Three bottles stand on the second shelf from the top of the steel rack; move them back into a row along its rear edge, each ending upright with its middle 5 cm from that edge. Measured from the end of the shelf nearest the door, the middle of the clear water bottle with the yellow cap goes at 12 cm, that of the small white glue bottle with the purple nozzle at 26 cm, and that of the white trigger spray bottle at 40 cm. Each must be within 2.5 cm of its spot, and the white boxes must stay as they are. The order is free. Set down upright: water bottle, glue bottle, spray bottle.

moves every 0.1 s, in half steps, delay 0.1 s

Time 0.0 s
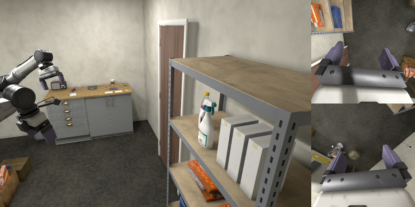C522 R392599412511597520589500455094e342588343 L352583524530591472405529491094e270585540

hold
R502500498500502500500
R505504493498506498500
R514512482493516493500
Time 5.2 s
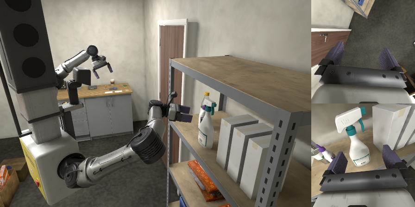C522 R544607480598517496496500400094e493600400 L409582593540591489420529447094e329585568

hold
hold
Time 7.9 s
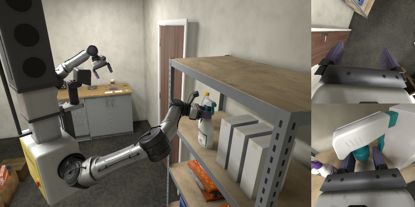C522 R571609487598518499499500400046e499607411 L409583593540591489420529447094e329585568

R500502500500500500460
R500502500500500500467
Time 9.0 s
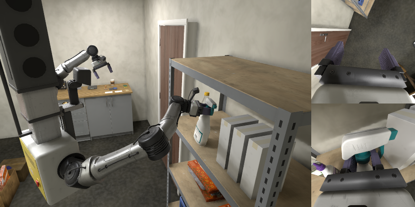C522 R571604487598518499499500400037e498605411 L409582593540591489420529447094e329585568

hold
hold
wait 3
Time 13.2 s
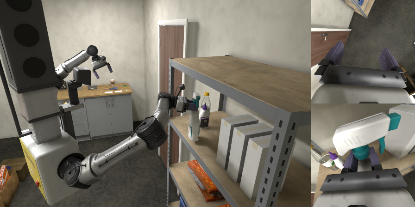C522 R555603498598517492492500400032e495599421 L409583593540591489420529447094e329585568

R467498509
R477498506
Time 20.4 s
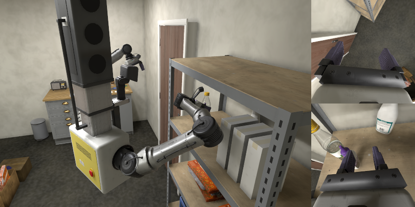C522 R574617521586540532537496407047e553602427 L465582610540591490421529447094e385585584

R465520532504474505500e507512500
R475514529503478502500
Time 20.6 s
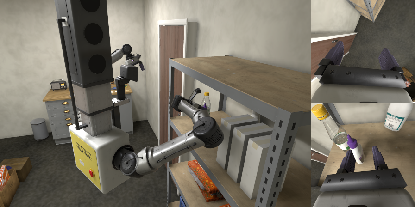C522 R568620524581541542547498412047e553603426 L465583610540591490421529447094e385585584

R486508517
R495504507500496503500
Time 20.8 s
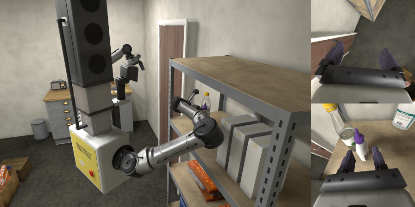C522 R566621527577541549554499416047e554604427 L465582610540591490421529447094e385585584

hold
R501500498
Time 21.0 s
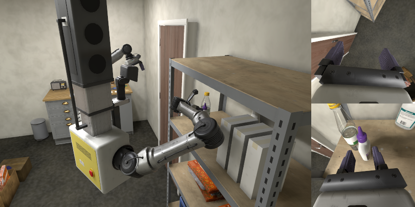C522 R565622528576542550555500417047e554604427 L465583610540591490421529447094e385585584

hold
hold
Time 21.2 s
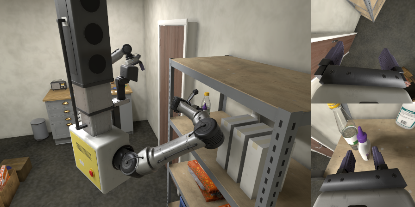C522 R565622528575542550555500417047e554604427 L465583610540591490421529447094e385585584

R524500515498500499515
R548502529
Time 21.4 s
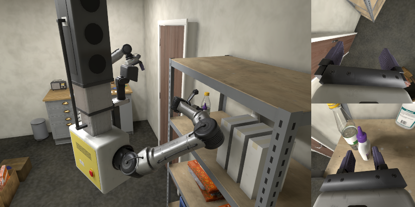C522 R565622528575542550555500417047e554604427 L465583610540591490421529447094e385585584

R555502537
R550500533e504502522
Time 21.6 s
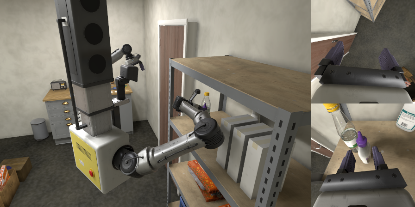C522 R570622531576542550555499417047e555605429 L465583610540591490421529447094e385585584

R542498527
R532498520
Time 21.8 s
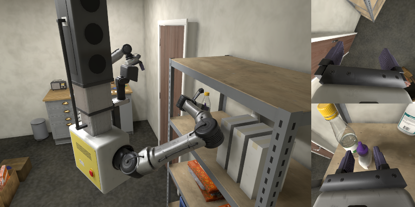C522 R575622535576542550555499417056e556605431 L465583610540591490421529447094e385585584

R516500512
hold
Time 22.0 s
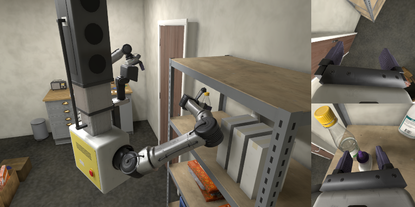C522 R579622537576542550555499417062e556606433 L465583610540591490421529447094e385585584

R500500500
hold
R500500500500500500494
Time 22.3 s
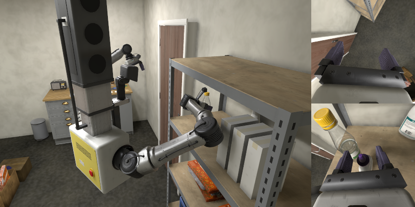C522 R580622538576542550555499417062e556606434 L465583610540591490421529447094e385585584

hold
hold
hold
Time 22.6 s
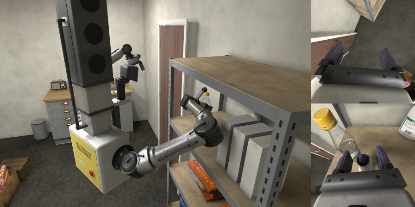C522 R580622538576542550555499417061e556606434 L465583610540591490421529447094e385585584

R500500500500500500494
hold
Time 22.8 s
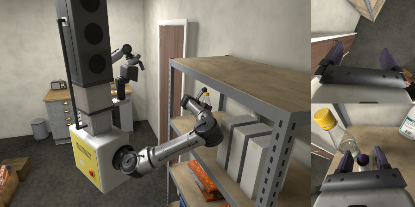C522 R580622538576542550555499417052e556606434 L465583610540591490421529447094e385585584

R500500500500500500494
hold
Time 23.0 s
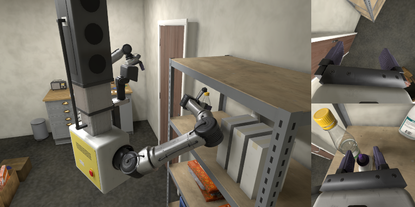C522 R580622538576542550555499417046e556606434 L465583610540591490421529447094e385585584

R500500500500500500494
hold
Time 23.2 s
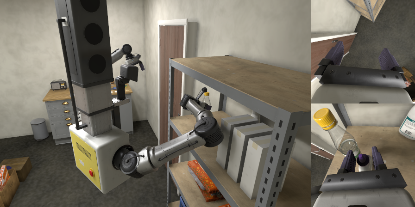C522 R580622538576542550555499417040e556606434 L465583610540591490421529447094e385585584

R500500500500500500494
hold
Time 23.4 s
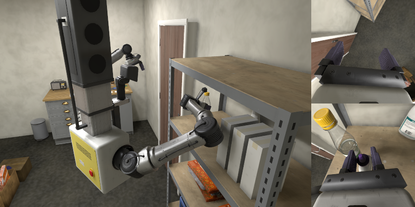C522 R580622538576542550555499417034e556606434 L465583610540591490421529447094e385585584

R500500500500500500494
hold
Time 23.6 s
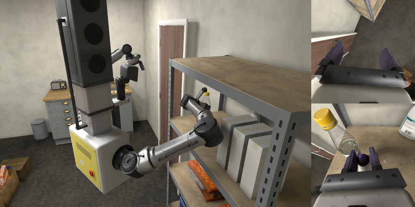C522 R580622538576542550555499417029e556606434 L465583610540591490421529447094e385585584

R500500500500500500494
hold
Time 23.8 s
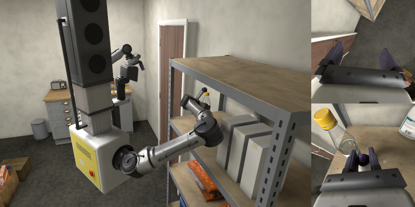C522 R580622538576542550555499417029e556606434 L465583610540591490421529447094e385585584

R500498500
R500494500
R500486500
